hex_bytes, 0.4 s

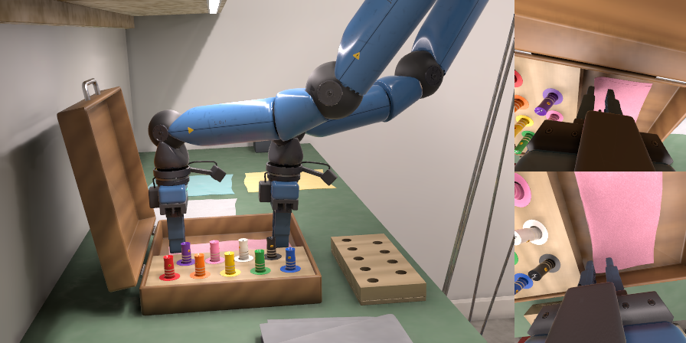R 28 402 1167, -9 100 -1, -7 0 100, 22. L -171 397 1152, 0 100 0, -7 0 100, 22. Base. Camera 449, -1 22 98, 100 4 0

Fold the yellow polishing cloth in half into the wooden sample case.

80B8737587FE81C7EEC2C80385A79080080D7F2C31800800800
